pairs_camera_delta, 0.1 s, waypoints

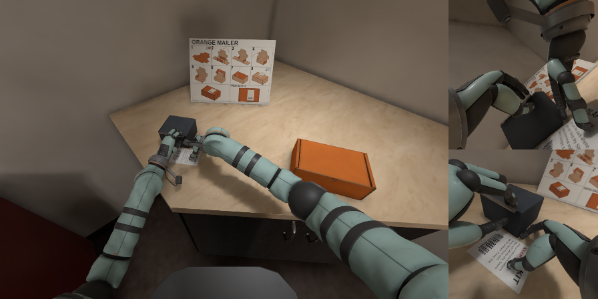R -128 10 691, -54 60 59, 1 -70 71, 76, tips 13 8 105, 18 71 105, 3 123 91. L -168 -42 655, 23 -33 91, -12 92 37, 18, tips 13 -24 104, 18 -55 105, 4 -54 106. Base. Head 0 45. Camera 533, 0 -67 -74

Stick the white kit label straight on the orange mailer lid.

R: position x=+0 y=+0 z=+0 rotation rx=+0.1 ry=-0.2 rz=-0.2 grip=+1 thumb thumb_x=+0 thumb_y=+0 thumb_z=+0 index index_x=+0 index_y=+0 index_z=+0 middle middle_x=+0 middle_y=-1 middle_z=+1 | L: position x=+7 y=-5 z=+6 rotation rx=-0.1 ry=-1.0 rz=-1.1 grip=-1 thumb thumb_x=+0 thumb_y=+0 thumb_z=+0 index index_x=+0 index_y=+0 index_z=+1 middle middle_x=+0 middle_y=+0 middle_z=+0 | base forward=+0 left=+0 turn_left=+0.0 | head pan=-0.4 tilt=-0.1
